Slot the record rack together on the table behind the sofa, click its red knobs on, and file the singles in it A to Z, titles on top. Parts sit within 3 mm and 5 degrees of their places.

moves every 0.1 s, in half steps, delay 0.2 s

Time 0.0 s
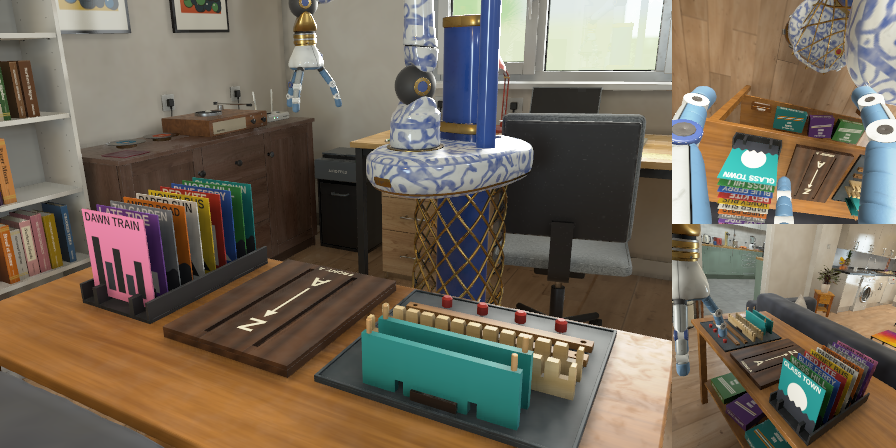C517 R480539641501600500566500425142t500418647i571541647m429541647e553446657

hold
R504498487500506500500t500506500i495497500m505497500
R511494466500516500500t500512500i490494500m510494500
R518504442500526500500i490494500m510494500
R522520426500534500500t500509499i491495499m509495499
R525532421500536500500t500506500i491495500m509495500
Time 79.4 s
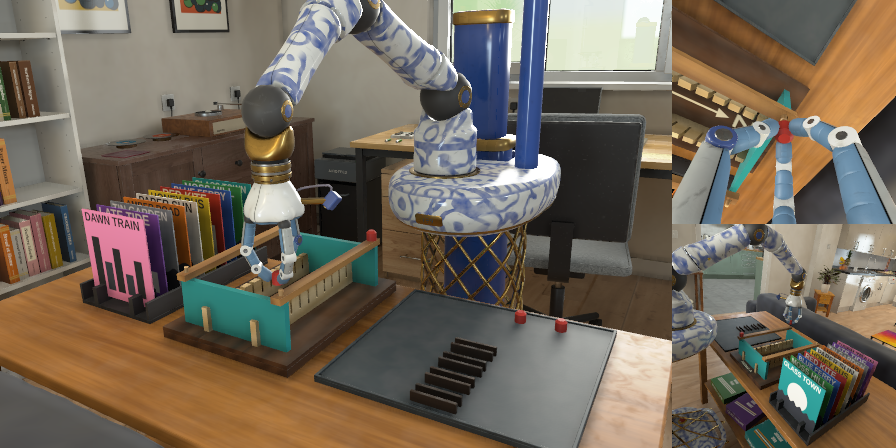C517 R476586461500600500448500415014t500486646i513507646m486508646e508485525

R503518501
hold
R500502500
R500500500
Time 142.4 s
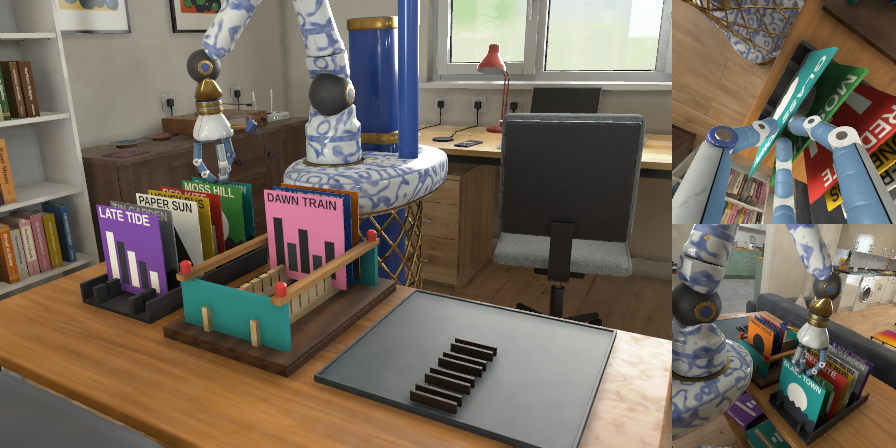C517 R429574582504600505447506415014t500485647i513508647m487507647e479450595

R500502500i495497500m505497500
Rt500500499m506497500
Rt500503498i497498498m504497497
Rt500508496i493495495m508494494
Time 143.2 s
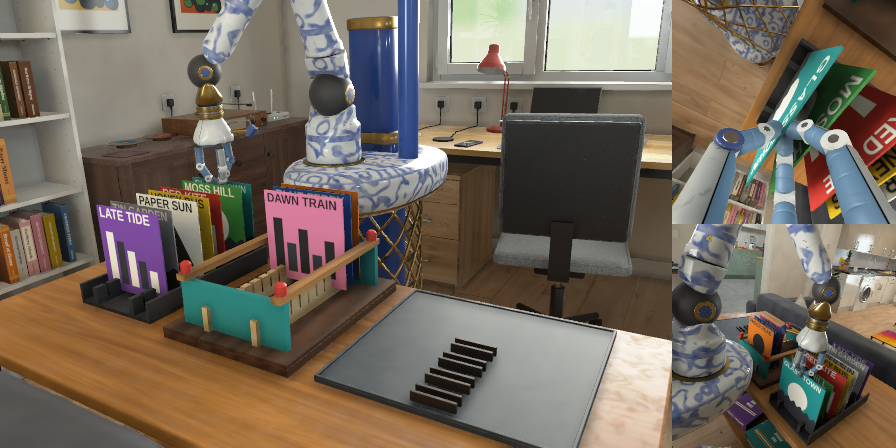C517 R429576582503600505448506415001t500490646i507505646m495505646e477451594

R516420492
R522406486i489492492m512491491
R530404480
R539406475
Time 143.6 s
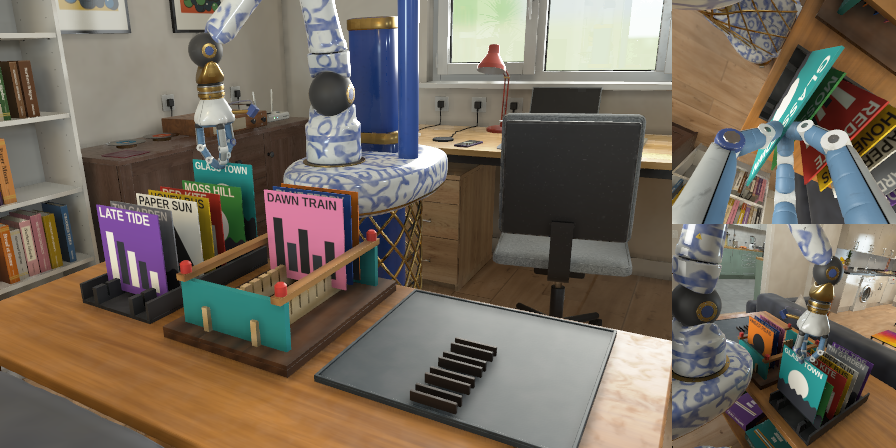C517 R432560580503600505447506415000t500491646i507505646m495505646e486447608

R548410470
R552414466
R557420463501498497500
R562426458
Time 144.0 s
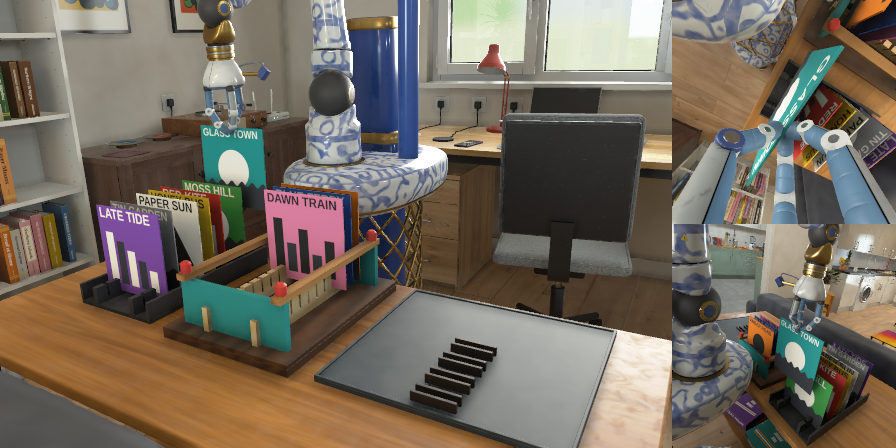C517 R441540574502600505447505415000t500491646i507505645m495505646e494447625

R568432453
R570440447
R557452432
R542464412
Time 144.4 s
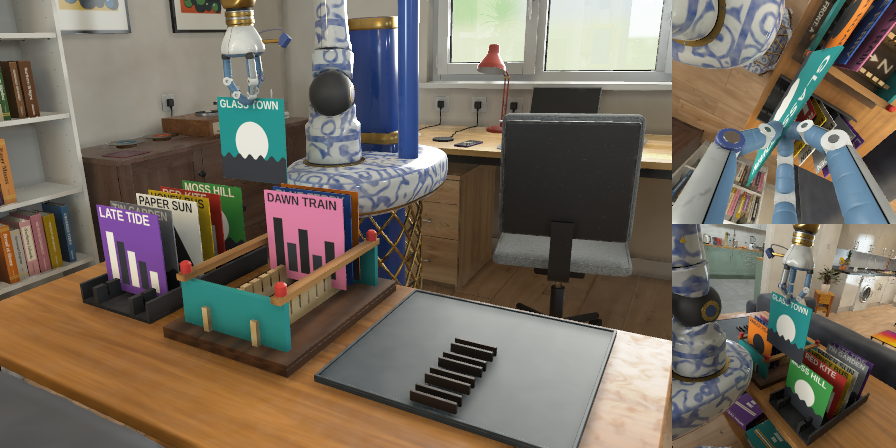C517 R454526566502600505448506415000t500491646i507505645m495505646e496448630

R528476399
R520484397
R516494397
R516506394
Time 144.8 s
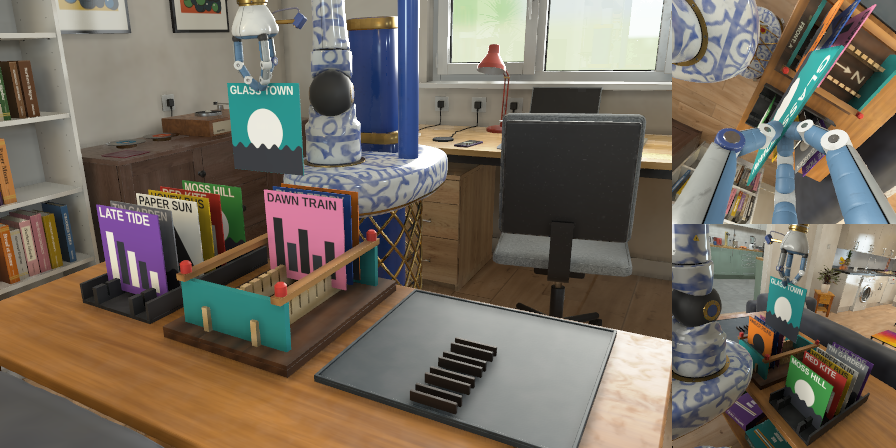C517 R462519548503600506448507415000t500491646i507505645m495505646e494446620

R524520399
R531534409
R541556433497500499500
R547576452
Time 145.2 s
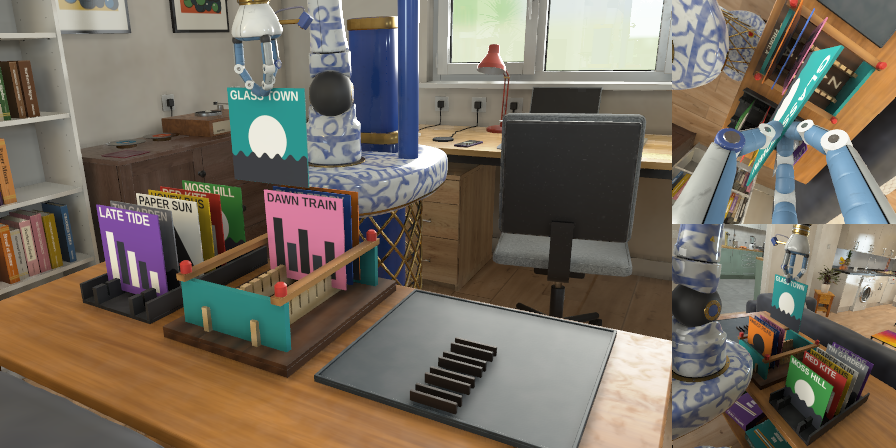C517 R467521526503600507448507415000t500491646i507505645m495505646e491448600

R543584470
R531586481
R519572490
R511552494
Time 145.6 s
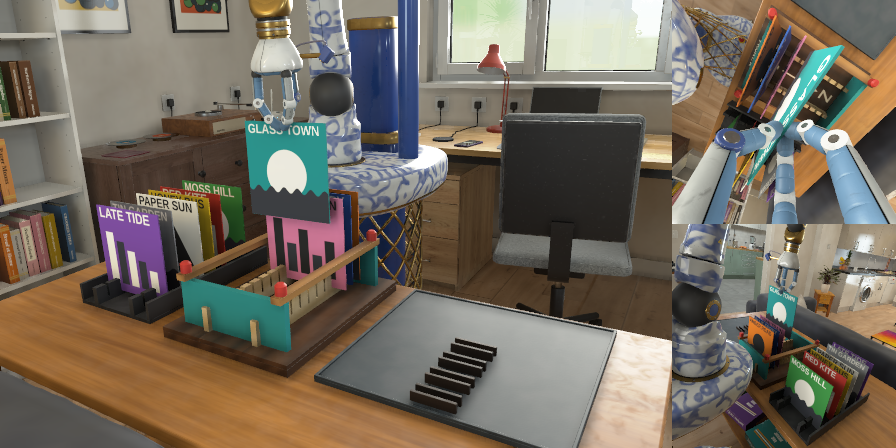C517 R476540516503600506448507415000t500491646i507505645m495505646e492451587

R505528497
hold
hold
hold
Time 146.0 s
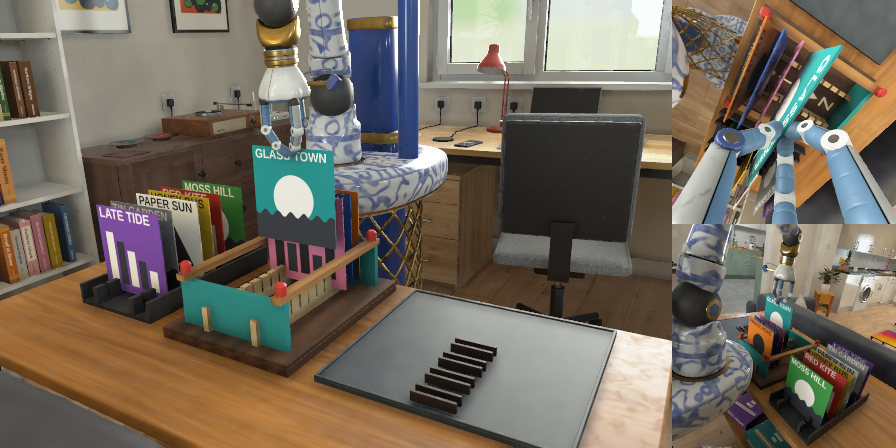C517 R478547515503600506448507415000t500491646i507505645m495505646e492452585

R501508502
R502520504501502502500
R499544503
R498564501
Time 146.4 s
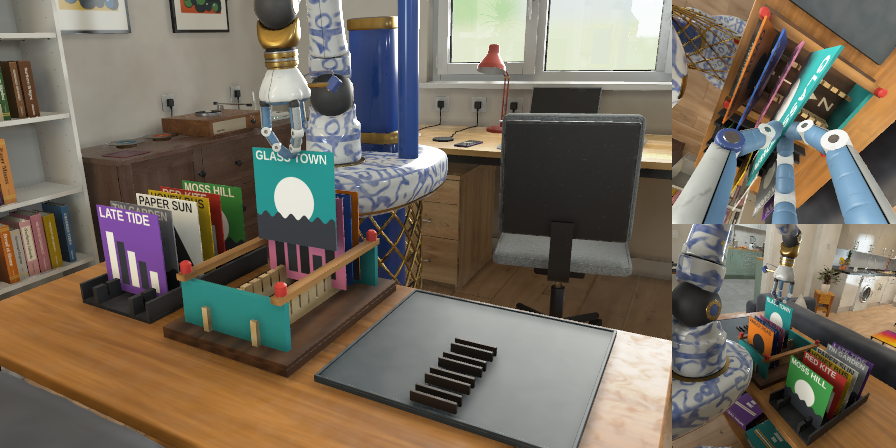C517 R478548515503600505448506415000t500491646i507505645m495505646e492452584

R500560500
R502544499
R500532500
R500524500
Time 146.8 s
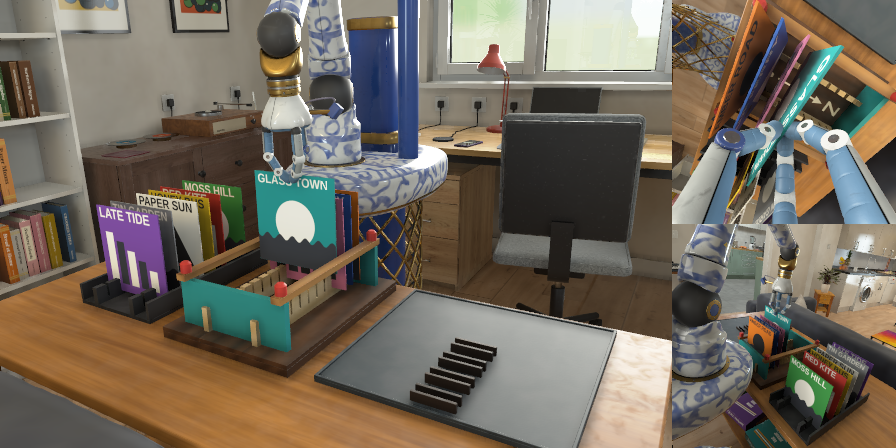C517 R478562515503600506447507415000t500491646i507505645m495505646e491455578

R501514502
hold
hold
hold
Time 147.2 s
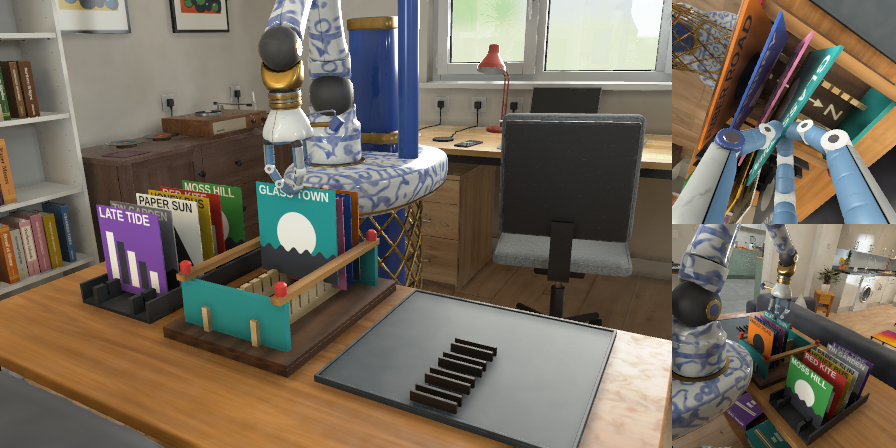C517 R478565515503600506447506415000t500491646i507505645m495505646e491456577

R499516498500494500500
R499532498500490500500t500509496i492495495m509493494e504512478
R501528497t500503498i497498498m503498498
R500514500t500499500i501500500m499500500
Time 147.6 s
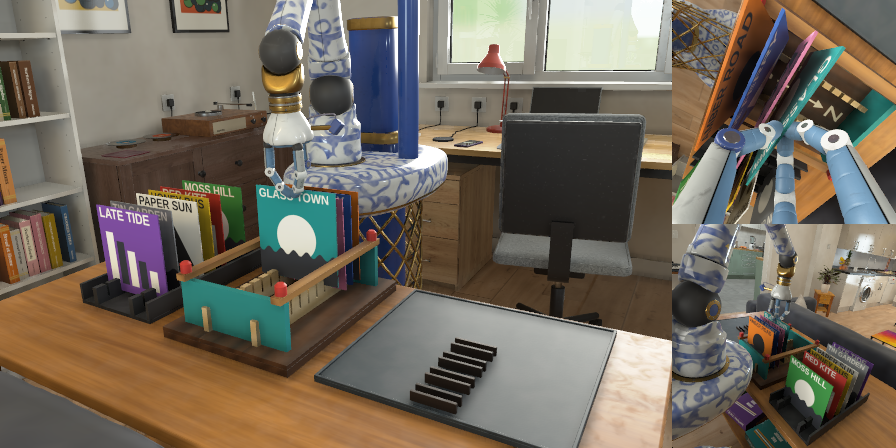C517 R478569515503600506450507413000t500491646i507505646m495505646e491457575

R500504500500500500500t500499500i501500500m499501500
Rt500498500i502500500m498501500
Rt500498500i502501500m498501500
Rt500498500i503501500m498501500
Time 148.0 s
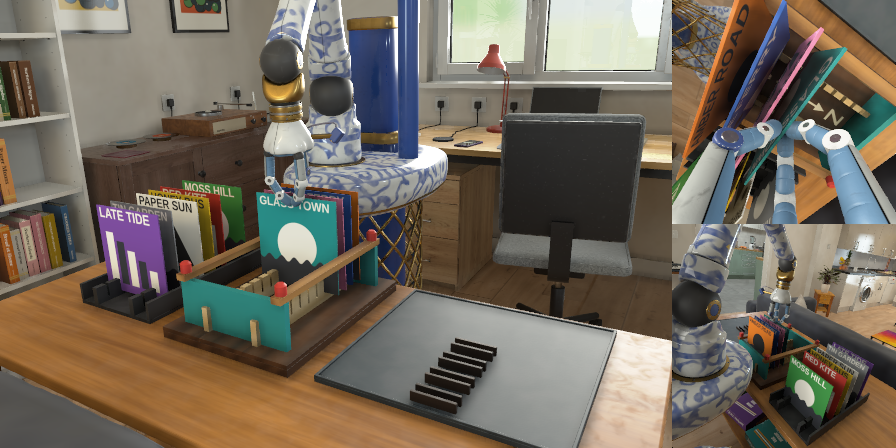C517 R478570515502600506451507413004t500489647i508506646m493506646e492458573

hold
Rt500498500i503501500m497501500
R500496500t500497500i503501501m495502500
R500494500
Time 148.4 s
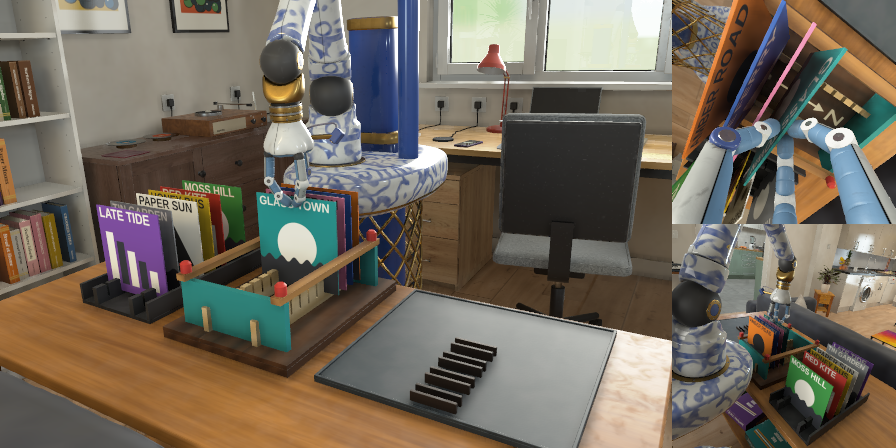C517 R478571515502600506451507413009t500486647i511507646m491507646e492458573

R500490500i502501501
R499484498m498500500
R500468500
R497454504i501500500
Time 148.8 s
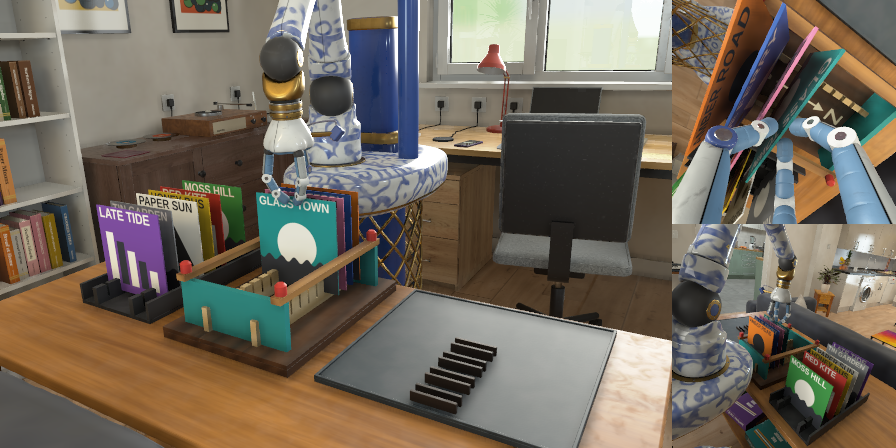C517 R478569515502600506451507413015t500484647i513508647m487509646e492457574

R481458512
R460474523
R440488536
R425496546t500501500
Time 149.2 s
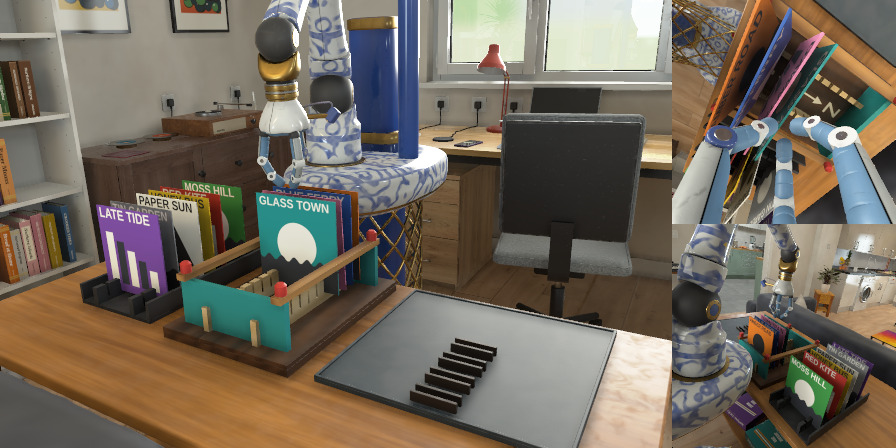C517 R474560517502600506451506413016t500484647i514508647m486508646e491454580

R416504551
R410514552500502500500
R408518553
R408518553
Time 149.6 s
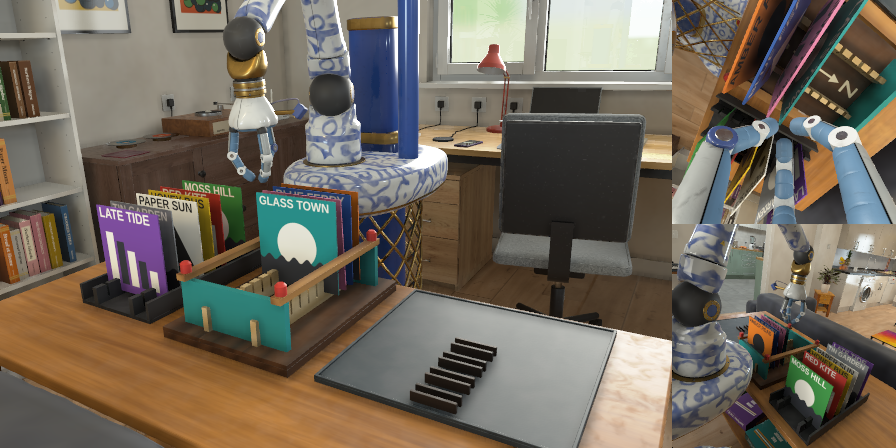C517 R456561528503600506450506413015t500485647i514508647m486508646e486453584

R410518552501502502500
R412518551
R409518550498502501500
R409518550
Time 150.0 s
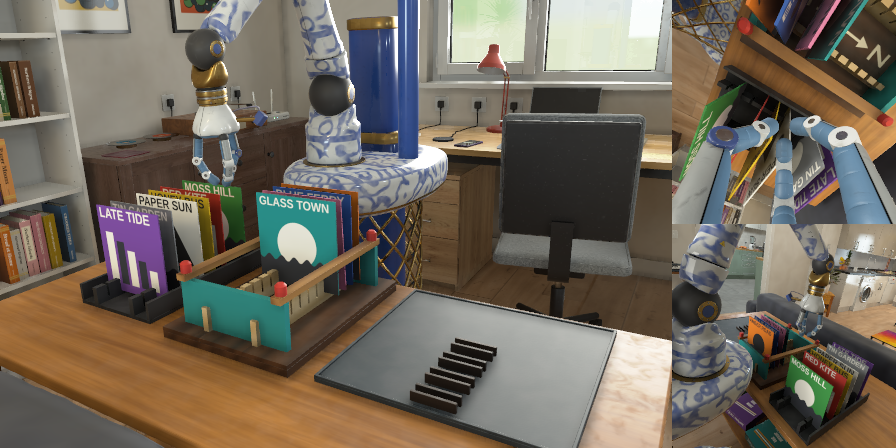C517 R436565539503600506449506414015t500485647i514508647m486508646e478454584

R413516550501502502500
R420516546
R435512536500502500500
R455508526
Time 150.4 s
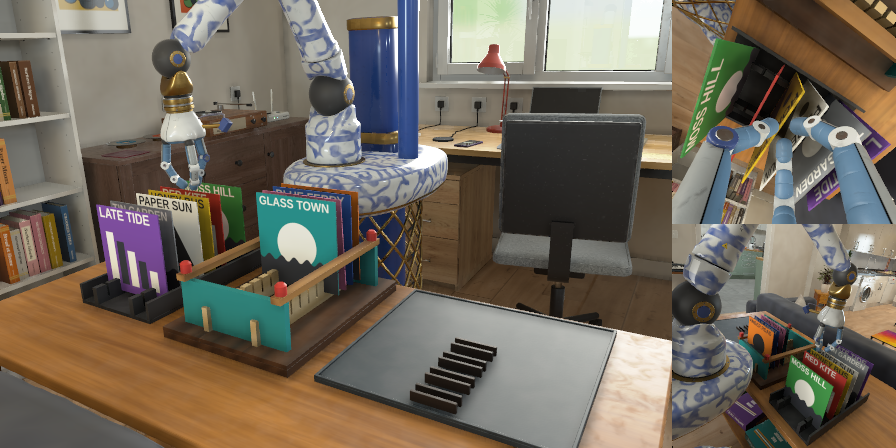C517 R417569550504600505448506415015t500485647i514508647m486508646e469457583

R478504514
R493500504
R500500500
hold
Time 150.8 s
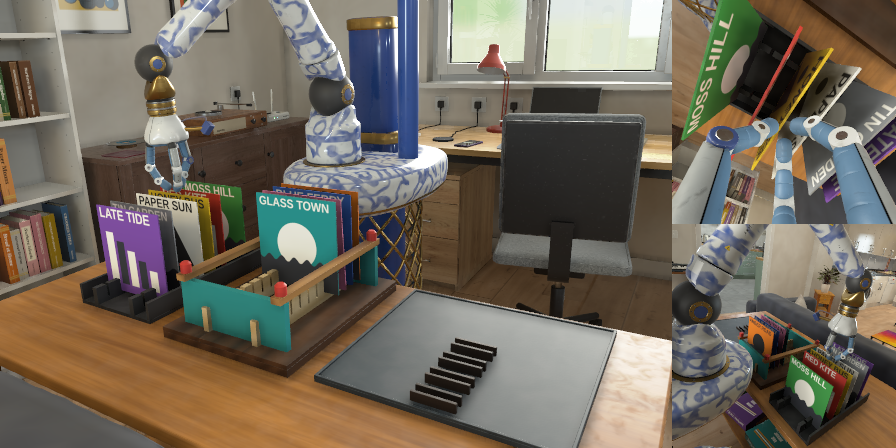C517 R411570553504600505448506415015t500485647i514508647m486508646e465459583

R502502499
R502516499501500502500
R502530499t500503500i497499500m502499500
R502528499t500505500i495497500m504498500
R500518500t500505500
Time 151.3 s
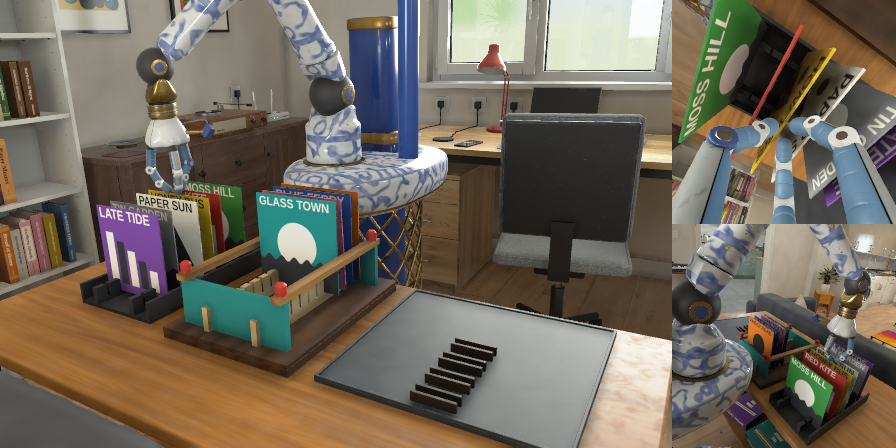C517 R411574553503600505448506415015t500485647i514508647m486508646e464460581

R500508500t500505500i495497500m504498500
Rt500501500i499499500m504498500
Rm504497500
Rm504497500
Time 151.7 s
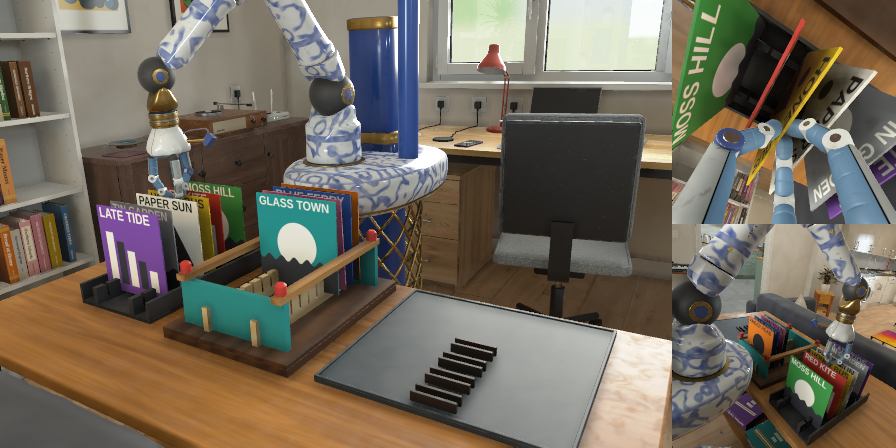C517 R411576553503600505448506415006t500490647i509506647m490506647e463461580

Rm505496499
Rt500504498i496498498m503498498
Rt500508496i491495495m507495495
Rt500512494i487492492m511492492
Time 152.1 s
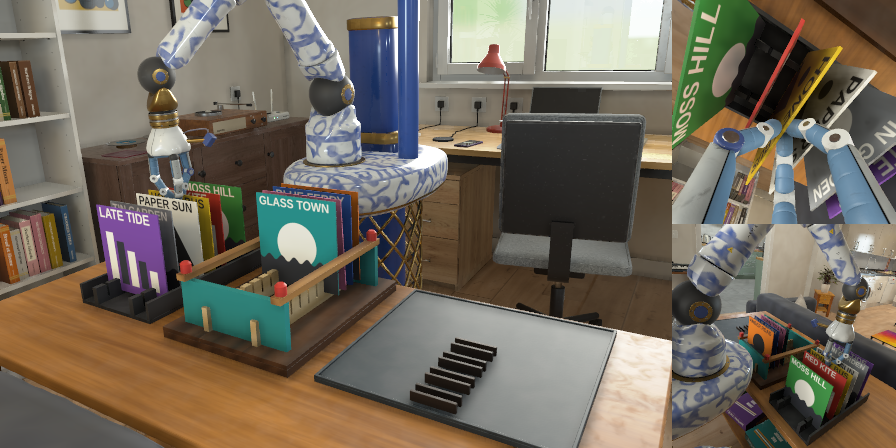C517 R411576553503600505448506415004t500489647i509506647m493505647e463461580

Rt500512494i487491491m513491491
Ri488492492
hold
hold
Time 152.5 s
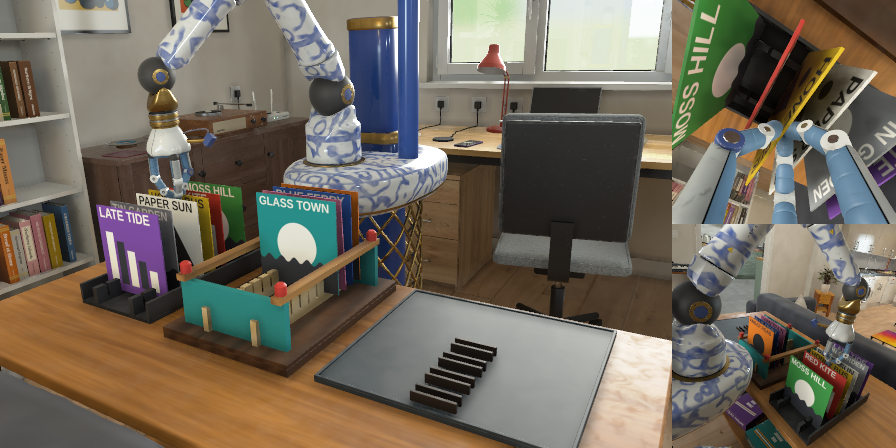C517 R411576553503600505448506415001t500490647i506505646m494505646e463461580

R504472498
R507440496
R516418492
R524406485
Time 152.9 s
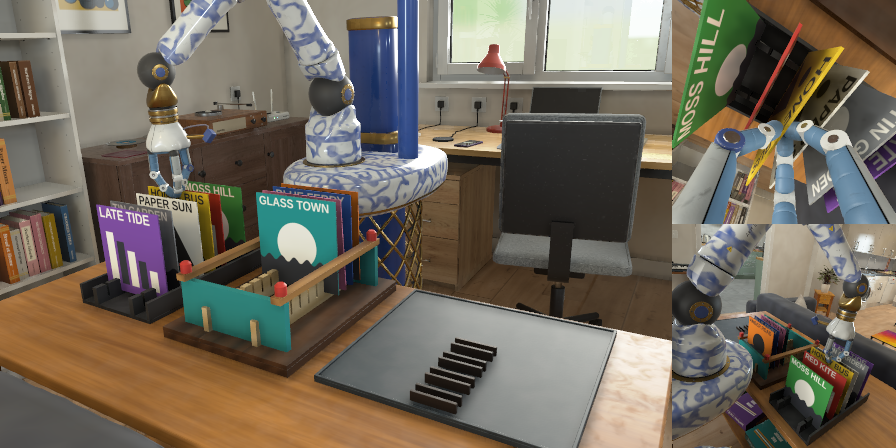C517 R412572553503600505448506415000t500490647i506505646m494505646e464460581

R534404475500502500500
R543410470
R550416462
R555422458
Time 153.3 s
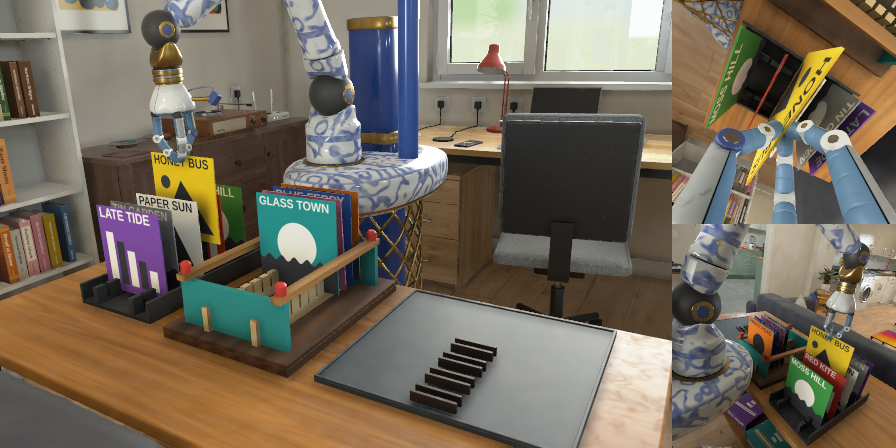C517 R419550548502600505447505415000t500490647i506505646m494505646e476452590

R561430452
R565438448
R570446445
R574454443
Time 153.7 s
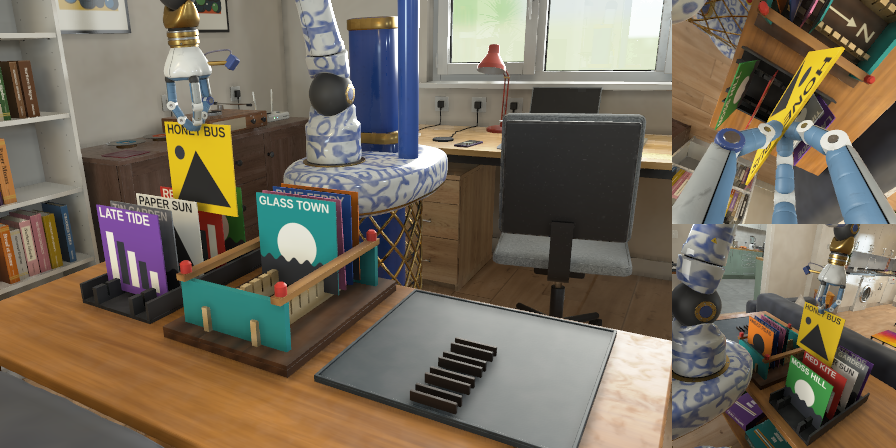C517 R432534538502600505447505415000t500490647i506505646m494505646e483450594

R577464441499498498500
R582476441
R586494441499500498500
R586510444
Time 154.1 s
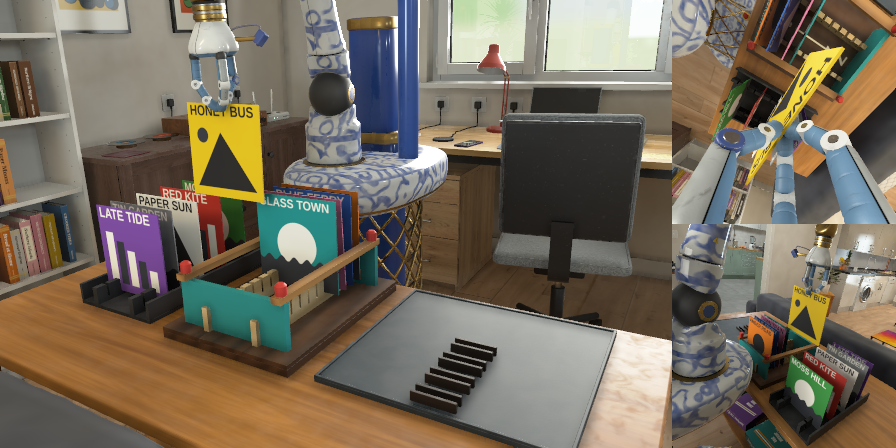C517 R450526525502600505448505415000t500490646i506505646m494505646e486450593

R580530446
R573550455
R560566464
R544574472
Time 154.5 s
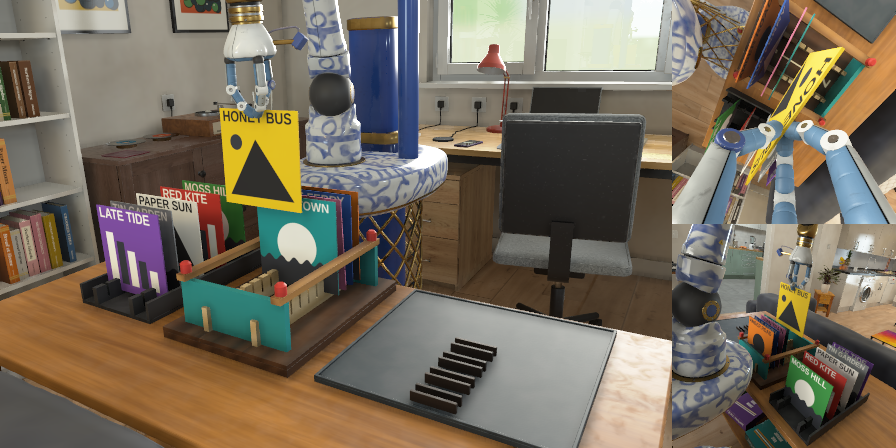C517 R468532514502600506448506415000t500490646i506505646m494505646e489452586

R527566483
R516548492e509508482
R505524497
hold
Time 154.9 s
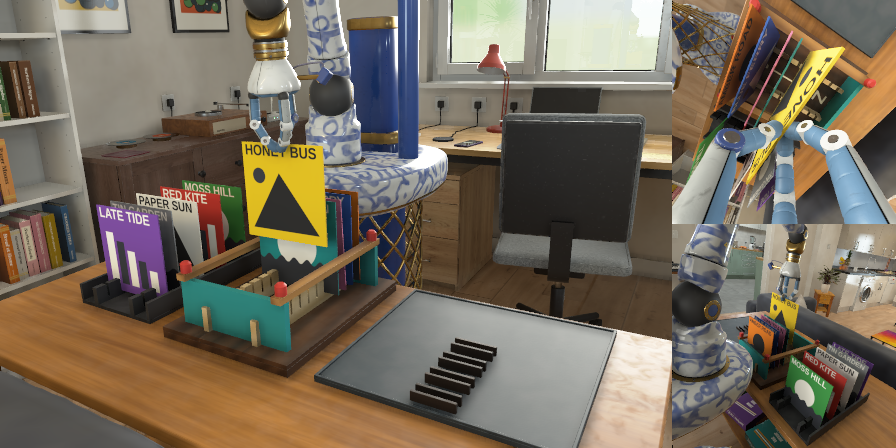C517 R475546509503600505448506415000t500490646i506505646m494505646e490454580

R498500501
hold
R500506500
R500538500
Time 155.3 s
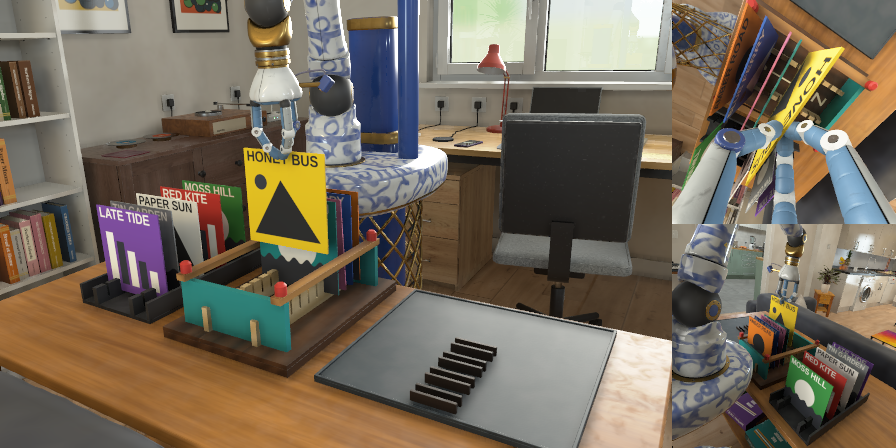C517 R475547509503600505448506415000t500490646i506505646m494505646e490454580

R500568500502498499500
R500570500
R501556502
R501538502
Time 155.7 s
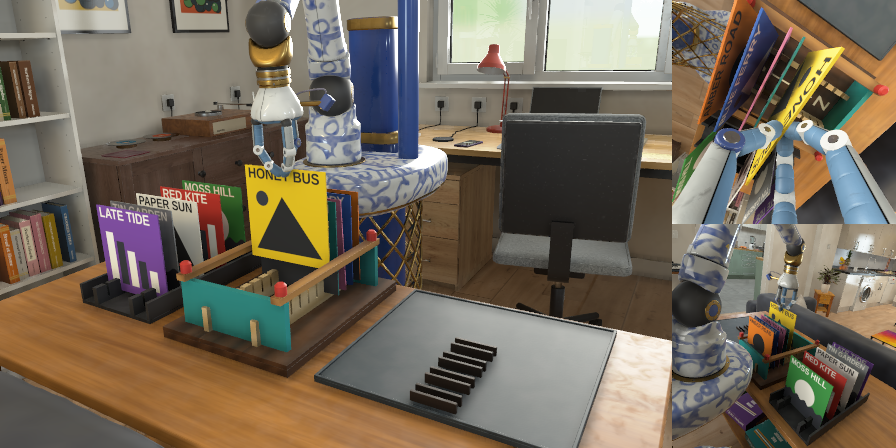C517 R475559509503600506448507415000t500490647i506505646m494505646e489457575

R500526500
R500514500
hold
hold
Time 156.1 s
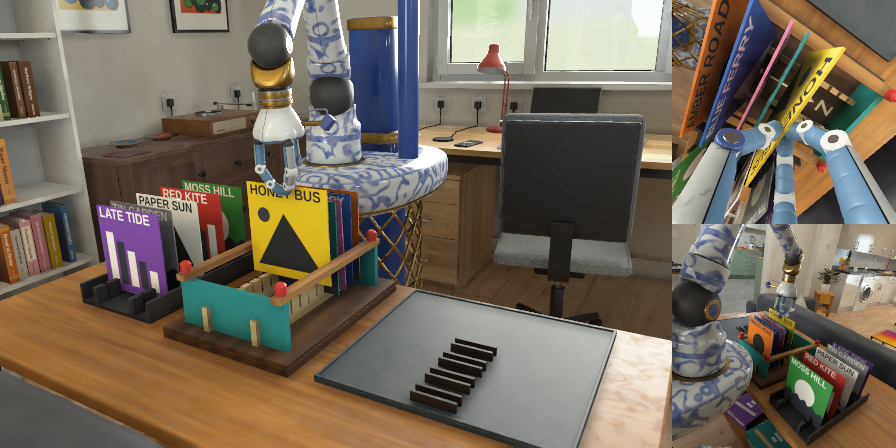C517 R475564509503600505448506415000t500491646i506505645m495504646e489458573

R500502500m511492492
R500494500
R500492500
R498490501
R498492501
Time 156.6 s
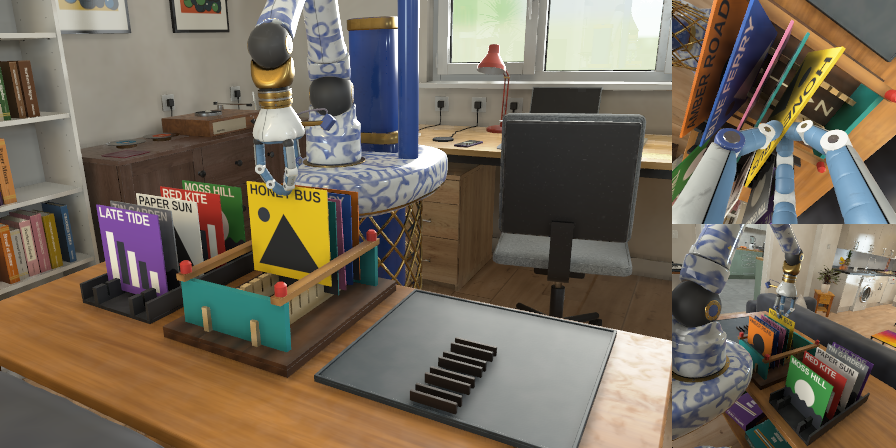C517 R475563509503600506448507415000t500490646i506505645m495504646e489458573

hold
hold
R500500500502500499500
R499502498
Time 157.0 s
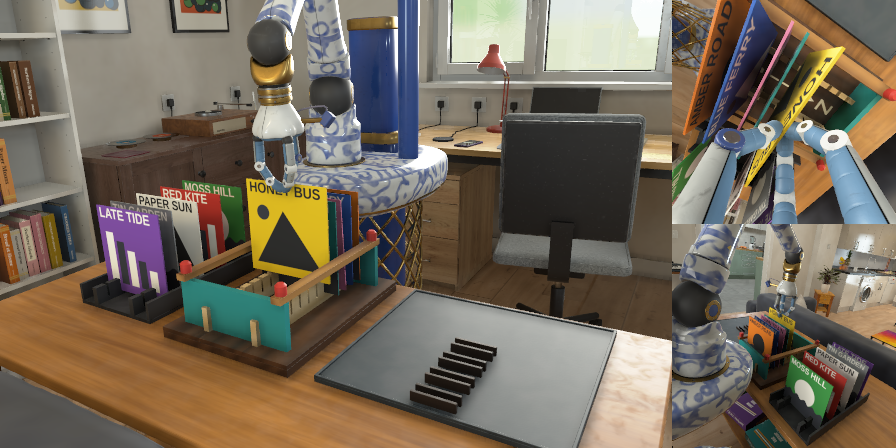C517 R475562509503600506448506415000t500490646i506505645m495504646e489458574

R499504498
R500506500
R501512502
R500518500
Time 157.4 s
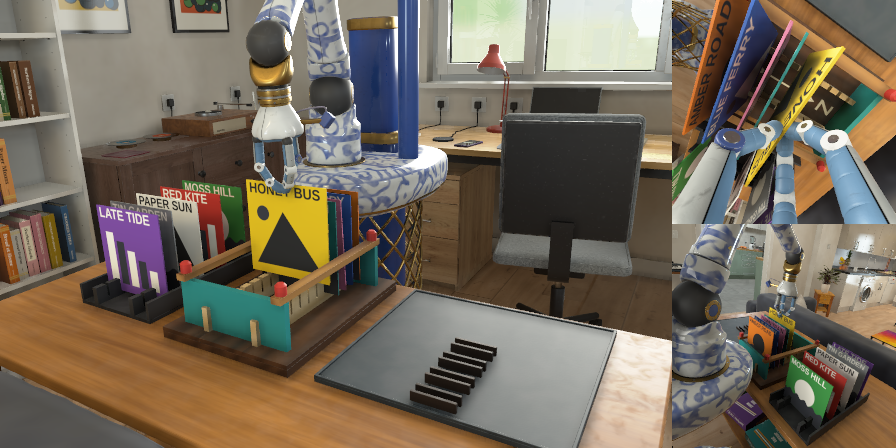C517 R475563509503600506448507415000t500490646i506505645m495504646e489458573

R500512500
hold
hold
R499516498500494500500
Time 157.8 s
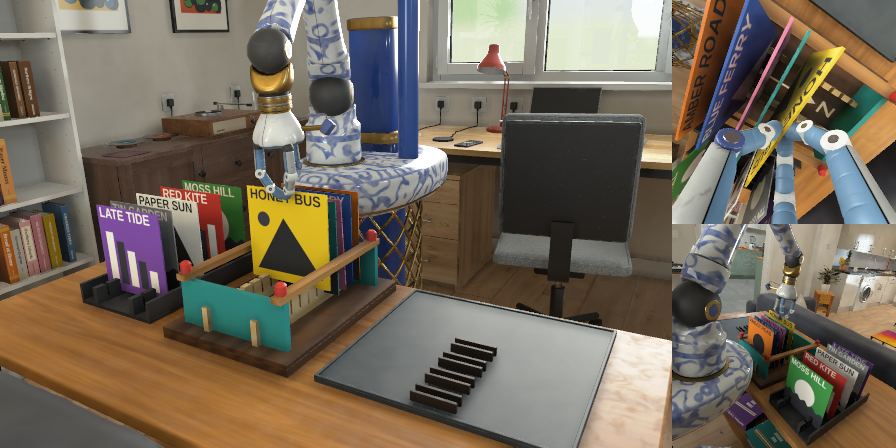C517 R475566509504600507448508415000t500490646i506505645m495504646e489459571

R499532498500490500500t500509496i491494495m509494495
R499528498t500503498i497498498m503498498
R500514500500498500500t500499500i501500500m499500500
Rt500499500i501500500m499501500
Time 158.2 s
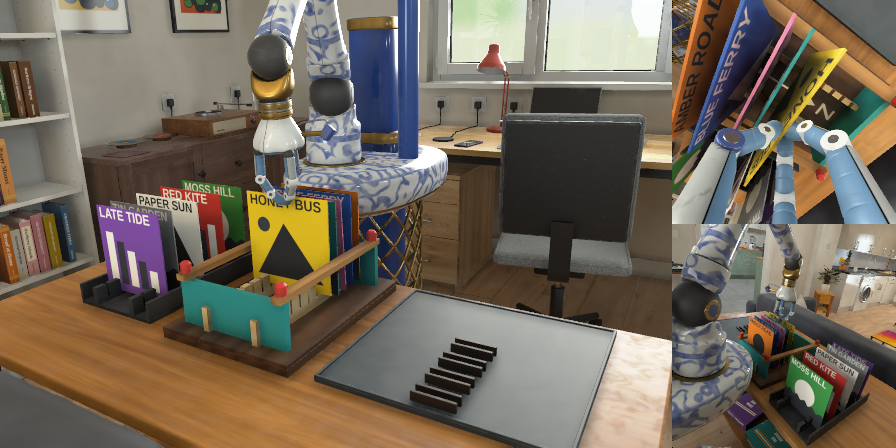C517 R475570509503600507452508413000t500490647i506505646m494505646e488461569

Rt500498500i502501500m498501500
Rt500498500i502501500
R500502500t500498499i503501499m498501499
Ri502501500
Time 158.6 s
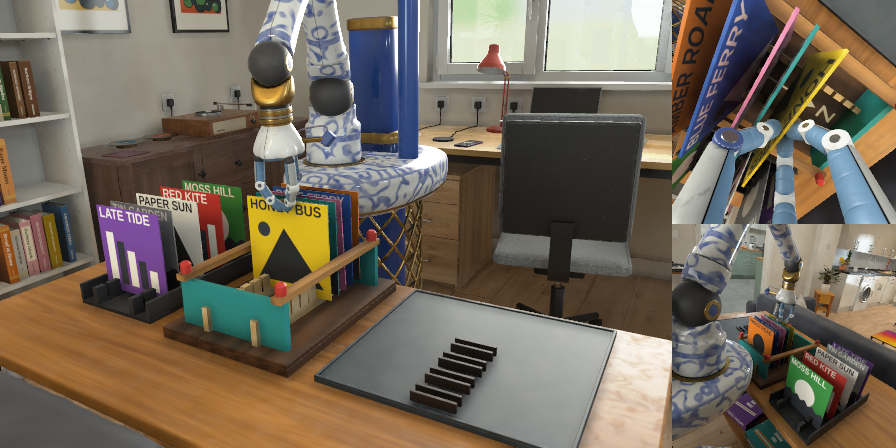C517 R475571509503600507452508412004t500488647i507506646m493506646e488461569

Rt500498500i503501500m497502500
R500496500t500497500i504501501m495502501
R500494500
R500490500i503501501
